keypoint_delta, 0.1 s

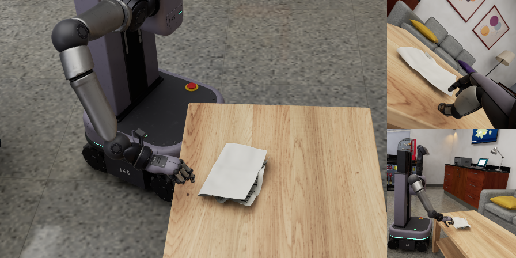R -80 1225 1166, 46 89 2, 84 -42 -34, 19, tips 12 18 104, 13 61 105, 5 37 62, -8 34 55. Camera 1699, -3 67 74, 100 5 0

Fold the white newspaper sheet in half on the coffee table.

R502501530515494462512486465t500500501i500500500m500500500r500500500
